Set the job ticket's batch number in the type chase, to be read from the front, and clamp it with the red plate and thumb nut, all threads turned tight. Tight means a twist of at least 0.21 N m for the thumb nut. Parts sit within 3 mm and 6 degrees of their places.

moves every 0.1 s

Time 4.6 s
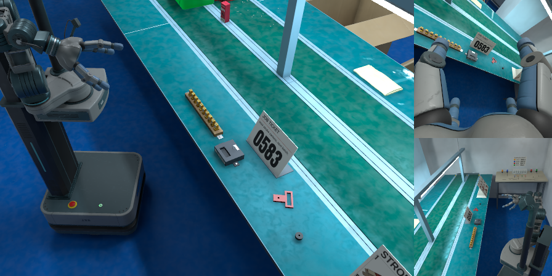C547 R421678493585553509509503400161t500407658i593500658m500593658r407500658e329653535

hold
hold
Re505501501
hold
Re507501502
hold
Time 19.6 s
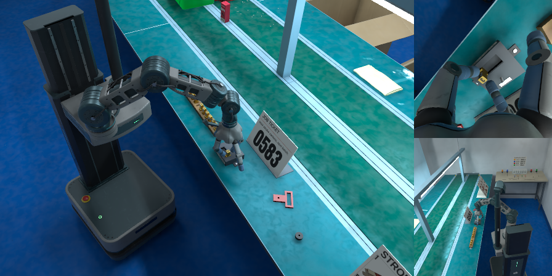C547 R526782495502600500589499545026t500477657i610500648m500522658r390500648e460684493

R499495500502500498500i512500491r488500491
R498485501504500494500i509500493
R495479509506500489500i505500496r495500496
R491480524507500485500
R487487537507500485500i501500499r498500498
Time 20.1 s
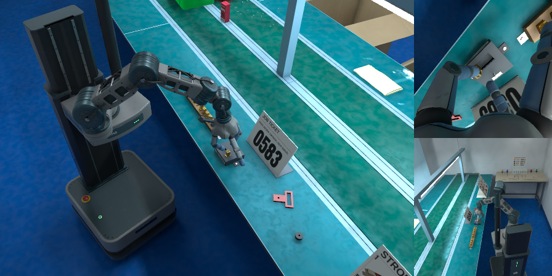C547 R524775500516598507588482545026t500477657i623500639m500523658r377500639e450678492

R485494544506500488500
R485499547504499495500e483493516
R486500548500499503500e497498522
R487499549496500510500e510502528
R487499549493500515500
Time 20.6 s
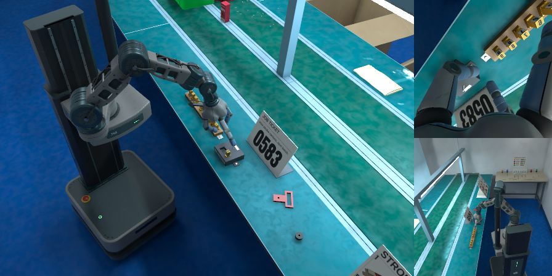C547 R517773525520597510587477544027t500477657i624500638m500523658r376500638e443674502

R488505547492500516500
R490512541493500514500
R492517531495500510500
R495521515
R498519504
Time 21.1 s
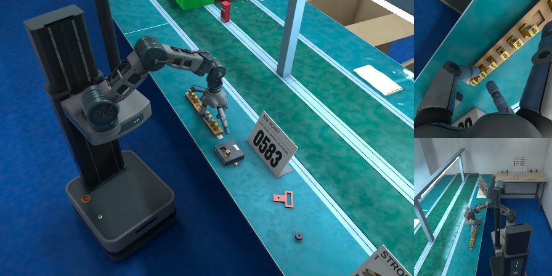C547 R511780543500600500589500545027t500477657i624500638m500523658r376500638e455679516

hold
R500502500
hold
hold
R500501500t500504500m500494500
R500502500
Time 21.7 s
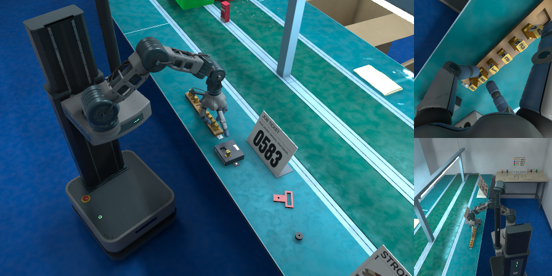C547 R511783543500600500589500545025t500478657i624500638m500522658r376500638e455680516

Rt500504500
Rt500504500m500494499
R500500500t500504500m500494500
Rt500504500
Rt500505500m500501500
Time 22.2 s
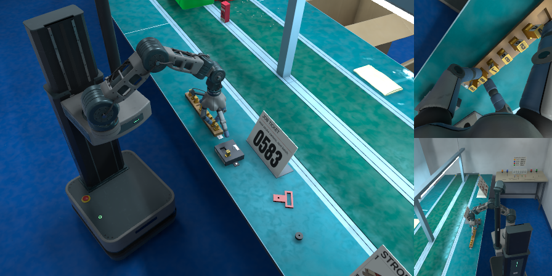C547 R511783543500600500589500545012t500484658i624500638m500514658r376500638e456680516

R500499500t500503499i499500501m500495497r501500501
R500494500t500506496i495500505m500488493r503500503
R500487500t500508495i493500506m500482490r506500505
R500475500t500508495r507500506
R501467497i493500505r507500505
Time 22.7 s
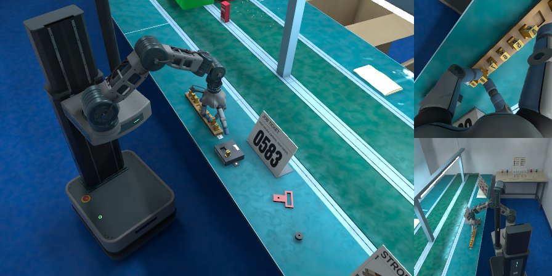C547 R511778543500600500589500545009t500485657i618500643m500513657r381500642e454678515

R505470483t500509496i493500505m500485492r507500505
R509479467i493500505r507500505
R513489454i493500505r507500505
R515496448i493500505r507500505e502505476
R515500445i493500504r507500504
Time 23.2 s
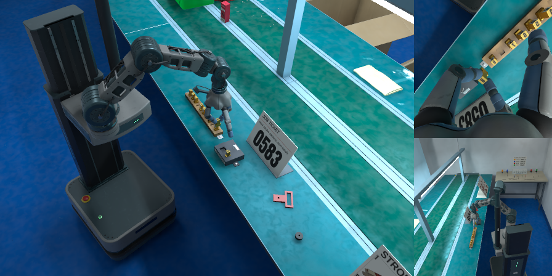C547 R516768525500600500589500545009t500485657i609500650m500513657r391500649e453675506

R515501445i493500504r507500504
R515506449r508500504
R513513454i495500503r507500504
R508520469
R504522484
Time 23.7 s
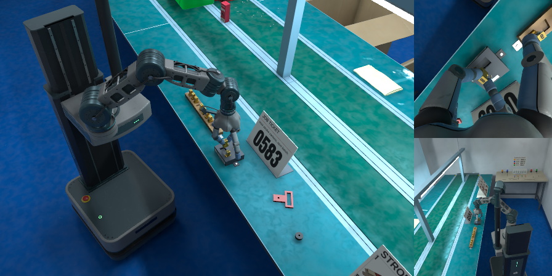C547 R523773500500600500589500545009t500485657i600500655m500513657r401500655e457680495

R502515496
R500506499
hold
hold
R501503500499500501500
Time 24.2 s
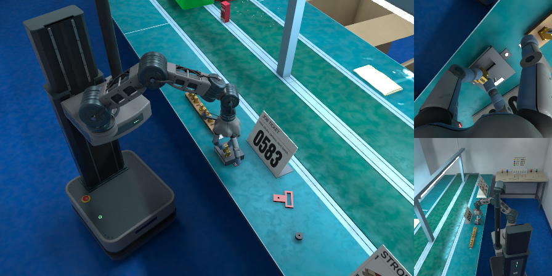C547 R524777499500600500589500545009t500485657i599500655m500513657r402500656e459681495

R501506499
R500508500499500501500
R499508500
R500507500
R501505500
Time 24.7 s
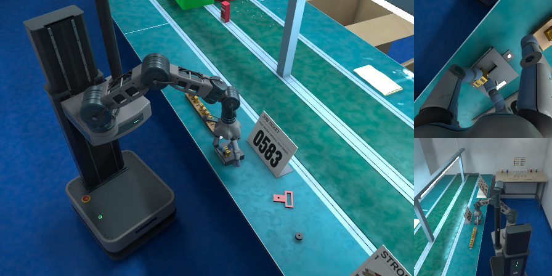C547 R524781499498600499589502545009t500485657i599500655m500513657r402500656e461683496

R501503499
R501502499
R501501499
hold
hold
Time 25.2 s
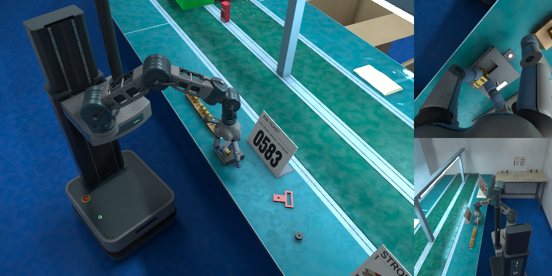C547 R524783499499600499589502545009t500485657i599500655m500513657r402500656e461684496

Rt500507496m500489494r501500500
Rt500502499m500496498
Rt500499500m500501500r499500500
Rt500497500m500503500r499500500
Rt500495500m500505500
Rt500492500i512500493m500508500r488500493
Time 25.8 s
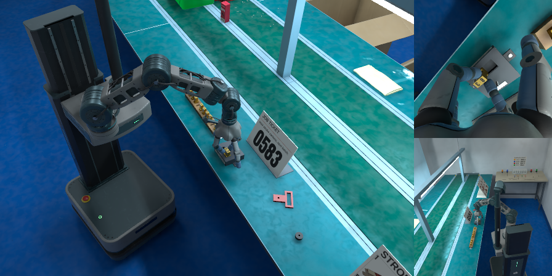C547 R524782499499600499589502545017t500481657i600500655m500517657r401500656e461684496

Rt500495500i514500491r482500489
Ri514500491m500504500r482500488
R500499500i512500491r486500490
R499490501502500496500i512500491r490500492
R497481504505500491500r493500494
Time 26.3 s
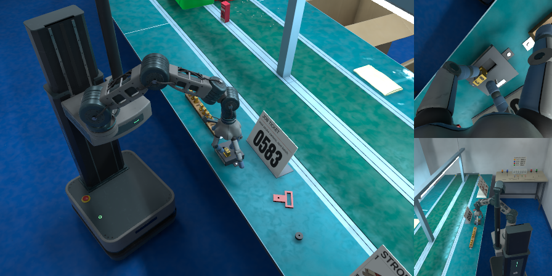C547 R524780499503600500589498545026t500477657i620500642m500522657r379500641e460683495

R492480515507500486500i506500495
R488485528509500484500i503500497
R484490539509500483500r499500499
R482495543509500483500e458487508
R482498545508499485500
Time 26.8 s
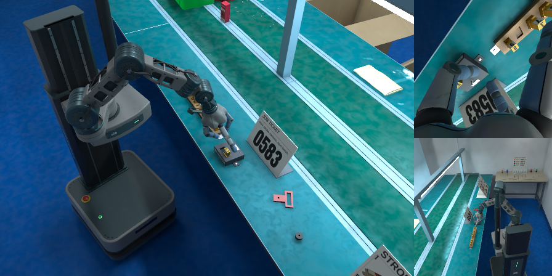C547 R518774517532594515584465542026t500477657i624500638m500522657r376500639e440673496

R482499545506499490500
R484500546502500498500
R484501547498500505500
R485500547494500512500
R486500547492499516500
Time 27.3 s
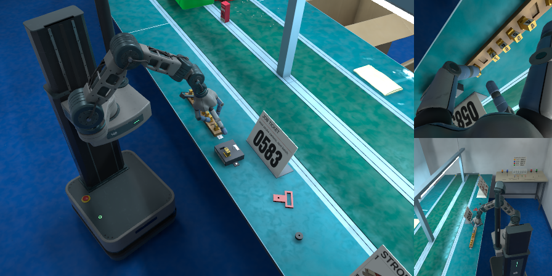C547 R509774541526596513585471543026t500477657i624500638m500522657r376500638e436671507

R487501546491500518500
R486503545491500517500
R487508541493500515500e525516531
R489513535495500512500e522518527
R493519521497500506500e516516520
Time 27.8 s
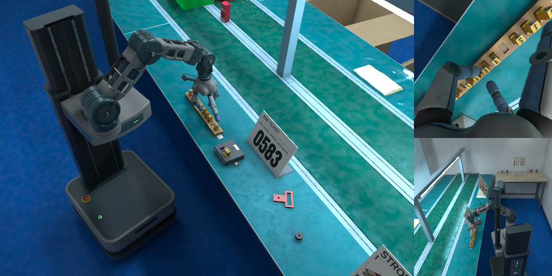C547 R501778562501600500589499545026t500477657i624500638m500522657r376500638e449677523

R497522509e508514511
R499514502500499500500e504507504
hold
R500500500
hold
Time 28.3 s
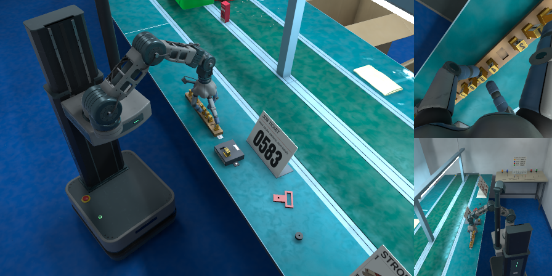C547 R501783563500600500589500546026t500477657i624500638m500522657r376500638e452680526

hold
hold
Rt500504500m500495500
R500501500
Rt500504500
Rt500504500m500495500
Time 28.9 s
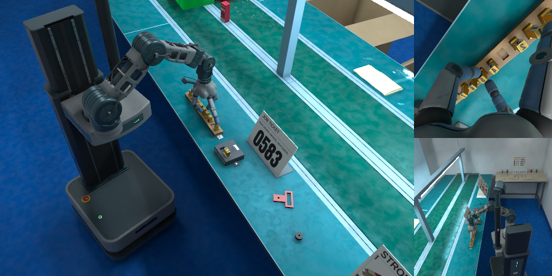C547 R501783563500600500589500546018t500481657i624500638m500518657r376500638e452681526

Rt500504500m500495500
Rt500504500m500495500
Rt500505500m500495500
Rt500501499m500497498
Rt500505497i498500502m500492495r502500501
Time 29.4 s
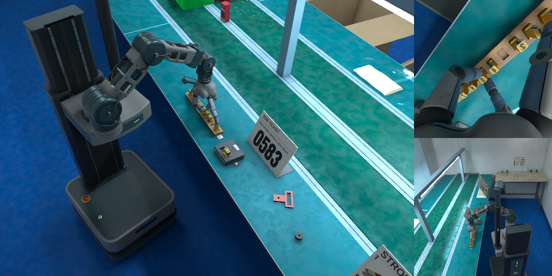C547 R501783563500600500589500546011t500484658i624500638m500514658r376500638e452681526

R500499500t500508495i494500505m500486492r505500505
R500494500t500510495i493500506m500485492r507500506
R499486500i493500506r507500505
R499475500i493500505r507500505
R501468497i493500505r507500505
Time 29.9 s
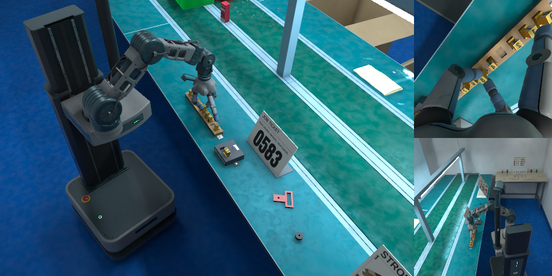C547 R501778563500600500589500546009t500485657i616500645m500513657r385500645e450678525

R505471484502501496500i493500505r507500505
R510479469505501491500i493500505r507500505
R512489457507500487500i493500505r507500505
R514496451508500485500i494500504r507500504
R516499450507500486500
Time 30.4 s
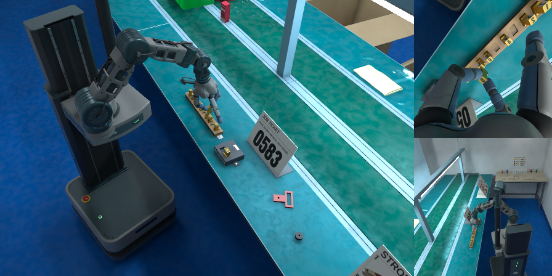C547 R507768547517598509587480544009t500485657i606500652m500513657r394500652e439670511

R516499449505500490500i499500500
R517500450501500498500r504500502e500505477
R518500450497500506500r505500502
R519500451494500512500i497500502
R519501452492500515500i495500503
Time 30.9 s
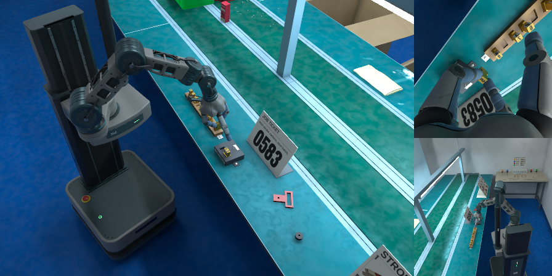C547 R516768520517598509587481545009t500485657i604500653m500513657r401500655e442672499

R518507455492500515500
R515514461493500512500i499500500
R510520474496501507500
R504522488i499500500
R501515496i497500501
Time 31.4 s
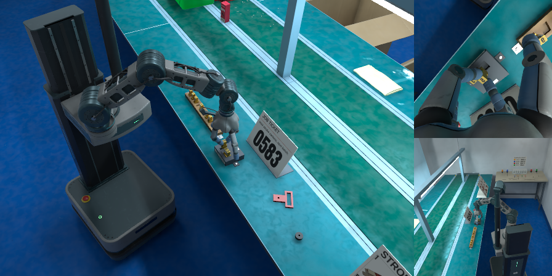C547 R522776503499600500589500545009t500485657i601500654m500513657r402500655e457680496

hold
hold
hold
R500503500
R500506500500499499500
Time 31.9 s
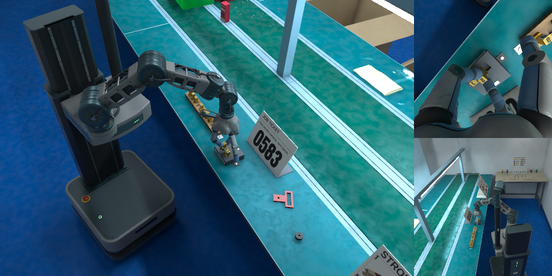C547 R522778502500600500589500545009t500485657i598500655m500513657r402500655e458681496

R500507500
R500507500
R500507499
R500506499
R501503499
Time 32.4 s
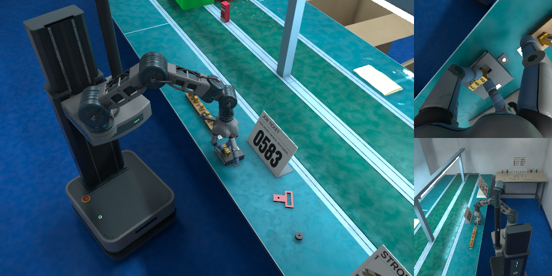C547 R522782502501600500589500546009t500485657i598500655m500513657r402500655e458683496

R501502499
R501501499
hold
hold
hold
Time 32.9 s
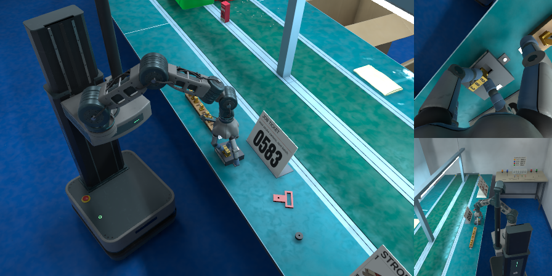C547 R523782502501600500589500546009t500485657i598500655m500513657r402500655e459683496

R500495500
R500490500
R500491500
R500496500
hold
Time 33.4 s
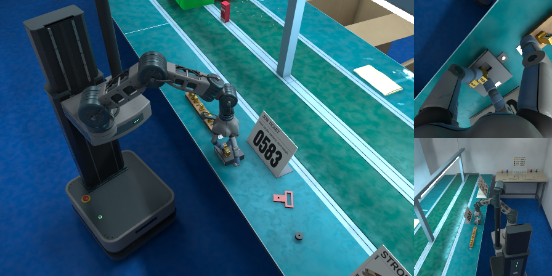C547 R523779502501600500589499546009t500485657i598500655m500513657r402500655e458682496

hold
R499499501
R498499502
R498502501
R499505500e501505500
R501507500e502506500
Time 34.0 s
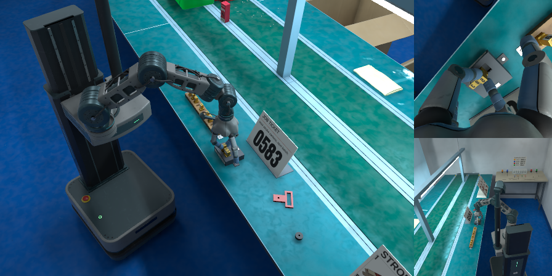C547 R522780502501600500589499546009t500485657i598500655m500513657r402500655e458682496

R501505500e503505500
R501503499e501503499
R501503498
hold
hold
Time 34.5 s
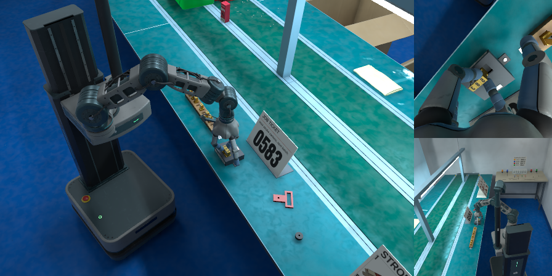C547 R523782502500600500589500546009t500485657i598500655m500513657r402500655e459684496

hold
Rt500507497m500489495
Rt500502499m500496498
Rt500499500m500501500
Rt500497500m500503500
Rt500495500m500505500
Rt500493500i512500493m500509500r488500493
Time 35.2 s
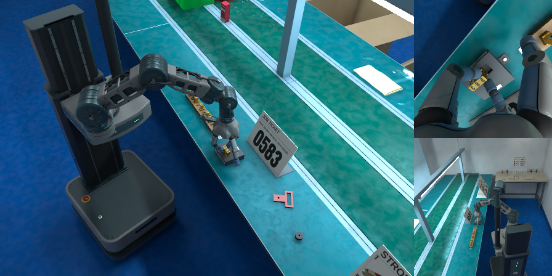C547 R523782502501600500589499546015t500482657i598500655m500516657r402500655e459684496

Rt500495500i518500489m500507500r485500492
Rt500498500i518500489r481500488
R500498500i512500492r485500490
R499489501502500496500i509500493r489500491
R497479505504500491500i508500494r492500494
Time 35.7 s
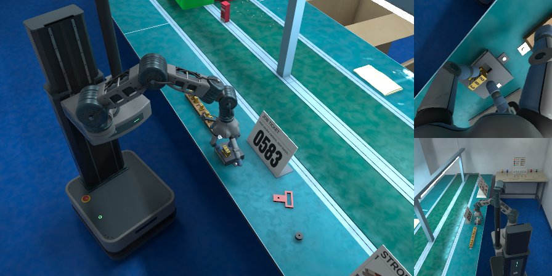C547 R523781502503600501589497546026t500477657i618500643m500523657r381500642e457683496

R489478519507500487500i506500495r495500496
R483485535508500484500
R480493545509500483500
R478497548510500482500
R478500549510500482500
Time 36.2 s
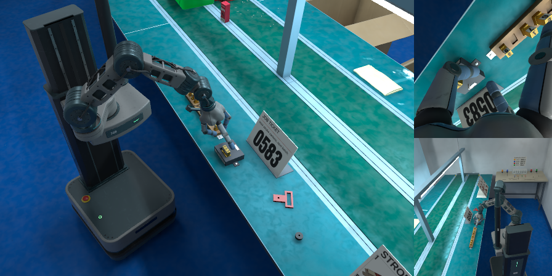C547 R515774520531594515584466543026t500478657i624500638m500523657r376500638e437672498

R478500550509500483500
R478501550507500486500e475497520
R478501549505500491500e483497521
R479500550502499499500e497492521
R481499551498499506500e510490524
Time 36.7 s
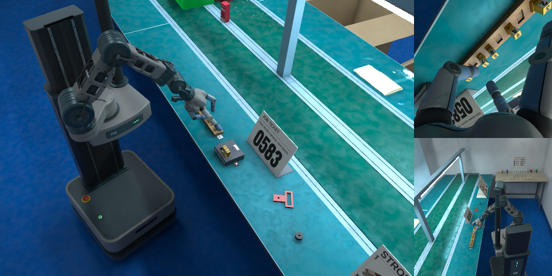C547 R504774547549584525575446538026t500478657i624500638m500523657r376500638e427668508

R482500551494500512500e517494528
R481500551491500516500
R482499551491500518500
R482500552491500518500
R482500552491500518500
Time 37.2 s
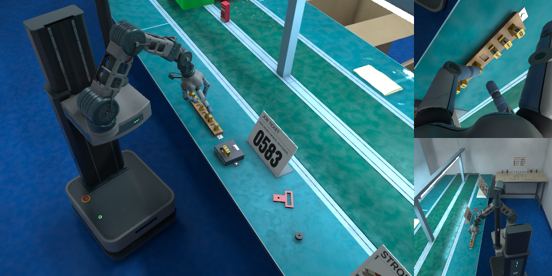C547 R493774574524596512586473544026t500478657i624500638m500523657r376500638e437669525

R481501551491500518500
R483506547492500515500
R485512542494500511500
R490520527497500507500
R495523511
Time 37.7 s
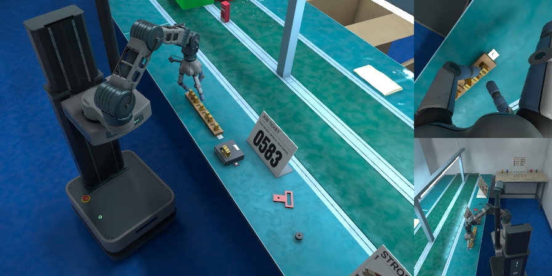C547 R484779596500600499589500545026t500478657i624500638m500523657r376500638e449678544

R499516501
hold
hold
hold
R500501500t500504500m500495500
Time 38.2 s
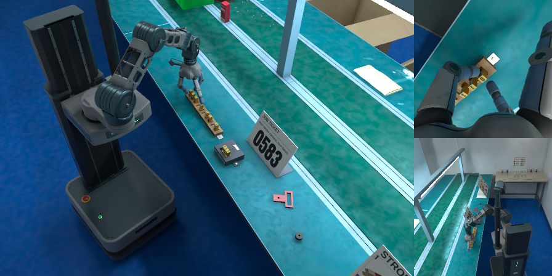C547 R484783596500600500589500545026t500478657i624500638m500523657r376500638e450680545

R499502500
Rt500504500
Rt500504500m500495500
Rt500504500m500495500
Rt500504500m500495500
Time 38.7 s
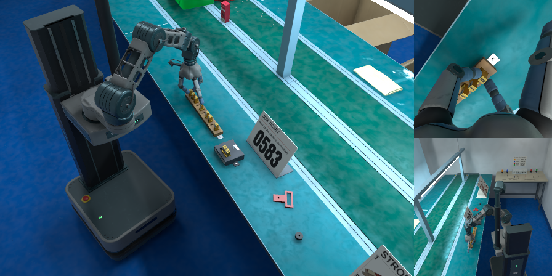C547 R484783596500600500589500545014t500484657i624500638m500516657r376500638e450680546

Rt500504500m500495500
Rt500501499m500497498
Rt500505497i498500501m500492495r502500502
Rt500509495i495500505m500486492r505500505
R500494500t500510495i493500506m500485492r507500506
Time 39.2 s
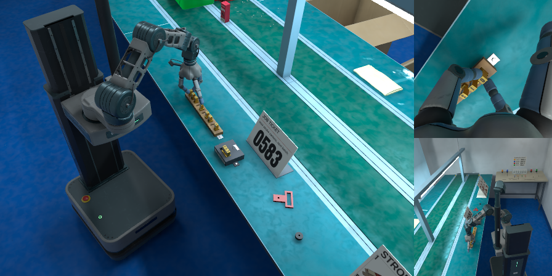C547 R484783596500600500589500545010t500485657i622500640m500514657r378500640e450680546

R500486500i493500505r507500506
R500475500i493500505r507500506e494492492
R501468497500500499500i493500505r507500505
R505471485502500495500i493500505r506500504
R510480473504500491500i493500505r505500503
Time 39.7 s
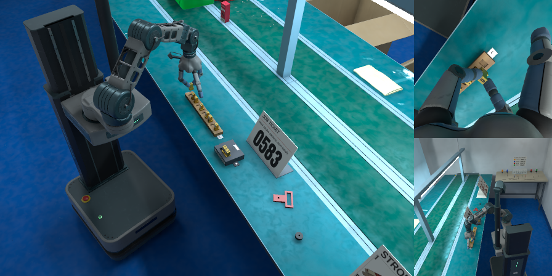C547 R485771594503600501589497545009t500486657i612500648m500513657r388500648e446675540

R513489462506500487500i493500505r506500504
R514495458508499484500i493500504r507500504
R515498455509500483500i494500503r507500504
R515499454509500483500
R516500454508500482500i496500502r504500502
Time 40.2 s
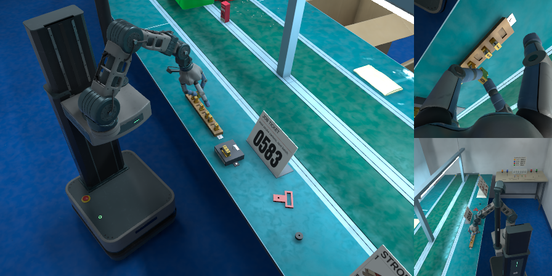C547 R494768572530594516584466543009t500486657i602500654m500513657r397500653e432665521

R516501455508500483500i495500502r504500502
R516500455507500486500
R517500455505500490500r503500501
R518500456501500498500
R518500456497500506500
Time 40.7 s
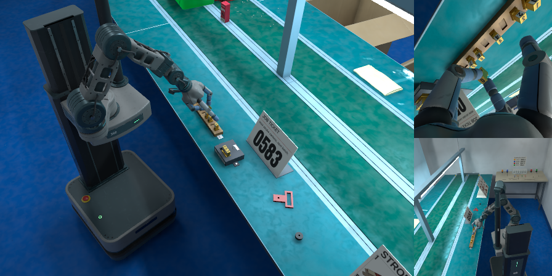C547 R503768549548584524575446538009t500486657i597500656m500513657r401500655e427663508

R519499456494500512500
R519499456492501516500r501500501
R520499457491501518500
R520500457491500518500
R519501457491500518500
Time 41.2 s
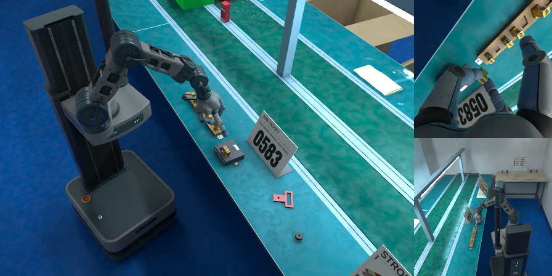C547 R513768525523596512586474544009t500486657i597500656m500513657r402500656e439666501

R519503459491500517500
R518508463492500515500
R515514468494501512500
R509519479496501507500
R504520489
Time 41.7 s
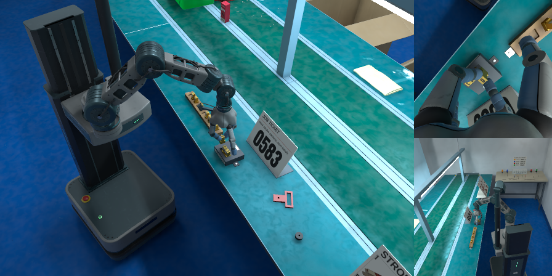C547 R520774507499600501589500545009t500486657i597500656m500513657r403500656e457674499

R501513497
R500505499
hold
hold
R501502499499500500500
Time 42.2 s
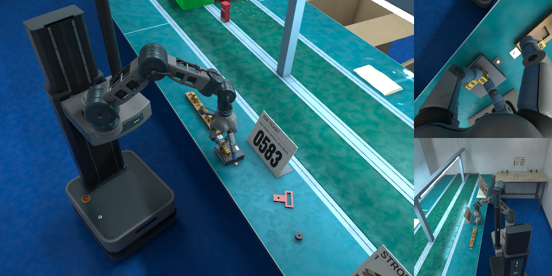C547 R521778506500600500589500545009t500486657i597500656m500513657r403500656e459676499

R501506498
R501508499
R500508499
R500506500
R500505500
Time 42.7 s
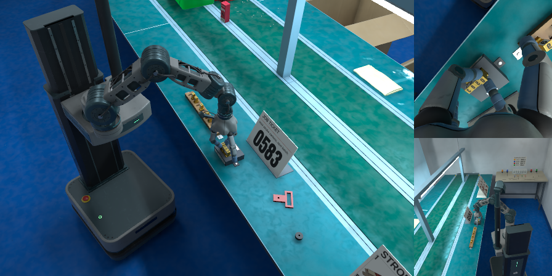C547 R521781505499600499589501545009t500486657i597500656m500513657r403500656e460678499

R500504500
R500503500
hold
hold
Rt500508496m500487493
Rt500497502m500499500r501500500
